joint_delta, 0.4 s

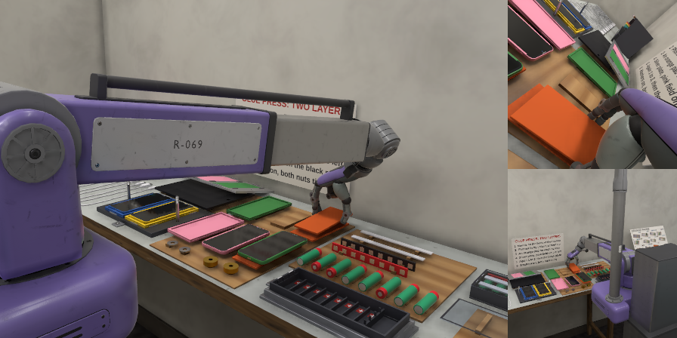R joints 5 83 248 38 -83 -100, 774 53 841, 8 0 -100, 2 100 1, 61, tips 15 8 122, 24 84 123, 6 85 123, -8 29 68, -16 30 59. Torso joints 633. Base. Camera -128 -519 1237, 71 65 -27, 68 -73 2

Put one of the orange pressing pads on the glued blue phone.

R487506489500503514485t500511499i499492500m500495499r500500496l500501499 B500500500
